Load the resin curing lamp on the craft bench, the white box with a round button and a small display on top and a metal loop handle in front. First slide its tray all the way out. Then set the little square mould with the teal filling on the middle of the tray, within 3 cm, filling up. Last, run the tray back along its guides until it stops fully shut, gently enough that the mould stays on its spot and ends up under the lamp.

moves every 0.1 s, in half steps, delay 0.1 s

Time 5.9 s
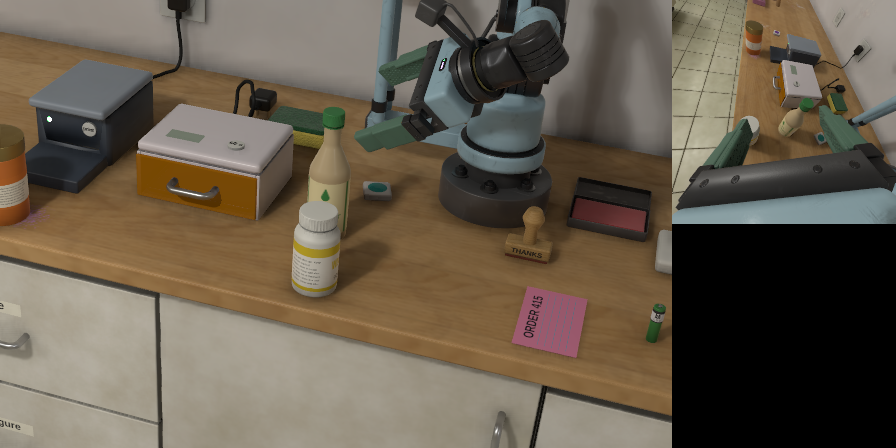C531 R515633534430555546525458587094

hold
R493502501496502501500
R483504502490508504494
R467510503477518508500
R453516503463528513492
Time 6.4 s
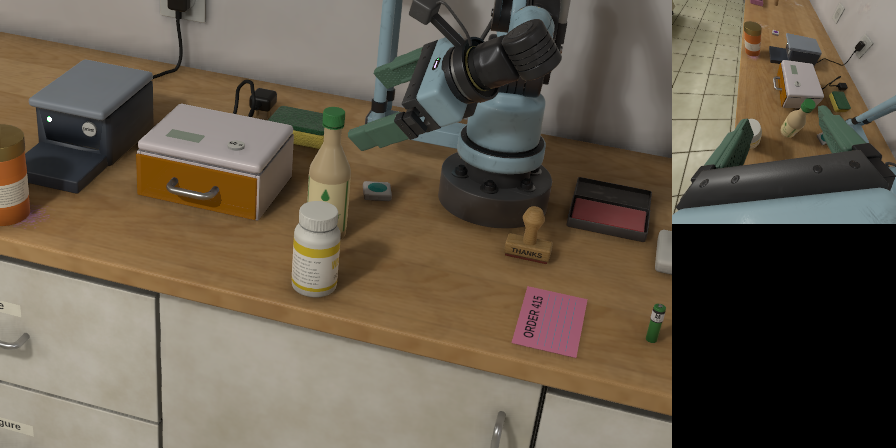C531 R513634535431556546529463588088

R443520504451538518500
R443522504446544521496
R445522505441550522500
R449524507441552522497
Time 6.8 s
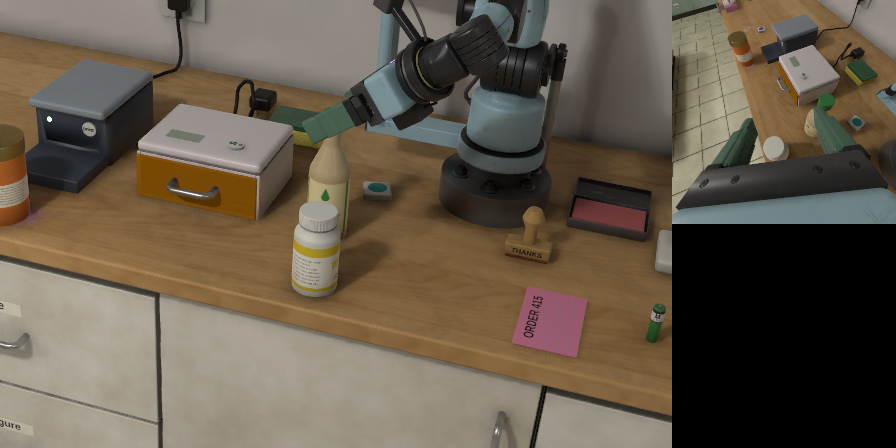C531 R501638536436563544556500583080

R454524510444554522500
R456524511444556522497
R459524512444556520500
R460524513446558518497
